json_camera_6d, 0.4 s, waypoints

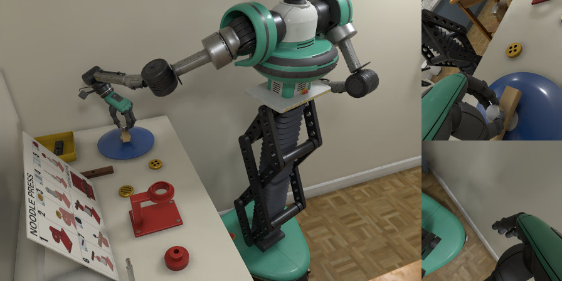R 345 -94 1672, 26 93 27, -59 -6 80, 96, tips 15 -12 123, 21 106 124, 4 106 125, -13 107 122, -28 104 102. L -348 -57 1355, -1 81 59, -95 -18 24, 21, tips 15 -30 124, 24 -66 125, 6 -66 125, -10 -43 56, -22 -42 51. Base. Camera 1711, 1 -81 -58
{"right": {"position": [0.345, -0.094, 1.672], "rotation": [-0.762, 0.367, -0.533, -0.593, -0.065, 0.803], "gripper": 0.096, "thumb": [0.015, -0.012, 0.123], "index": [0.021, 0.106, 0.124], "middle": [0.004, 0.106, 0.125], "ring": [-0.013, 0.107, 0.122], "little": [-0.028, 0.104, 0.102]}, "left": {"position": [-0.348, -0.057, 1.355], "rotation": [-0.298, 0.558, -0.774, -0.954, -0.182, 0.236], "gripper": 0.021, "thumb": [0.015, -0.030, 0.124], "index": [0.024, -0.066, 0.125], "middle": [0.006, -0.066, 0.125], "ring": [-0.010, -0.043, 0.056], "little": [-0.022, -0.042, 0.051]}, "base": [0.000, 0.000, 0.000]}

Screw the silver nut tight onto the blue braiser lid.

{"right": {"position": [0.345, -0.094, 1.673], "rotation": [-0.762, 0.366, -0.533, -0.593, -0.065, 0.803], "gripper": 0.096, "thumb": [0.015, -0.012, 0.123], "index": [0.021, 0.106, 0.124], "middle": [0.004, 0.106, 0.125], "ring": [-0.013, 0.107, 0.122], "little": [-0.028, 0.104, 0.102]}, "left": {"position": [-0.347, -0.058, 1.355], "rotation": [0.038, 0.581, -0.813, -0.999, 0.015, -0.036], "gripper": 0.026, "thumb": [0.016, -0.027, 0.124], "index": [0.024, -0.069, 0.125], "middle": [0.006, -0.069, 0.125], "ring": [-0.010, -0.043, 0.057], "little": [-0.022, -0.042, 0.051]}, "base": [0.000, 0.000, 0.001]}
